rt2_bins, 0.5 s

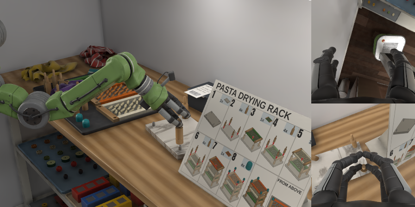R 405 -673 135, 46 -52 -72, -74 -67 0, 0, tips 18 -7 146, 18 6 146, -18 12 147, -18 -9 147. L 246 436 68, 0 0 -100, 0 -100 0, 126, tips 18 74 147, 18 -74 147, -18 -74 147, -18 74 147. Base. Camera -744 -1438 803, 73 55 -41, 58 -81 -5

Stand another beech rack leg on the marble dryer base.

0 129 128 125 128 128 128 255 128 128 128 128 128 128 128 128 128 128 128 128 128 128 128 128 128 128 0 128 128 128 128 128 128 128 128 128 128 128 128 128 128 128
